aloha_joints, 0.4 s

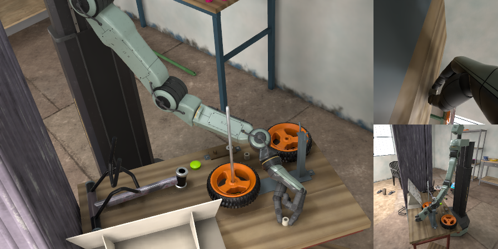R joints -32 29 49 -61 -40 8, 755 244 717, 52 -62 -59, 77 64 0, 4, tips 19 39 149, 22 72 150, 8 53 82, -14 48 73. Torso joints 598. Base. Camera 1481 -362 1959, -69 30 -66, 49 86 -12
[-0.567, 0.506, 0.855, -1.058, -0.700, 0.146, 0.03, 0.019, 0.039, 0.149, 0.022, 0.072, 0.150, 0.008, 0.053, 0.082, -0.014, 0.048, 0.073, 0.598, 0.000, 0.000, 0.000]

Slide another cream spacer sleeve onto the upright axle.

[-0.566, 0.498, 0.887, -1.033, -0.712, 0.113, 0.00, 0.021, 0.050, 0.146, 0.023, 0.062, 0.147, 0.008, 0.053, 0.077, -0.014, 0.050, 0.069, 0.598, 0.000, 0.000, 0.000]
